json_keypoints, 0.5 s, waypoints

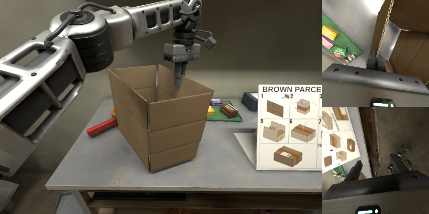R 387 -352 1092, 23 13 -96, -84 -48 -26, 80. L 575 164 1095, -5 3 -100, -86 50 6, 3. Base. Head 23 32. Camera 122 36 1285, 78 33 -53, 39 -92 0
{"right": {"points": [359.7, -367.9, 1207.7, 428.7, -328.3, 1105.0, 345.2, -376.3, 1078.8]}, "left": {"points": [582.0, 159.7, 1215.2, 565.6, 169.5, 1096.2, 585.3, 158.1, 1094.8]}, "base": [0.0, 0.0, 0.000], "head": [0.406, 0.558]}

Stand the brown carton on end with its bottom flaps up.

{"right": {"points": [359.6, -368.1, 1207.7, 428.7, -328.4, 1105.0, 345.2, -376.5, 1078.8]}, "left": {"points": [582.4, 159.3, 1204.2, 555.8, 174.7, 1086.1, 593.8, 152.6, 1082.9]}, "base": [0.1, 0.0, 0.000]}
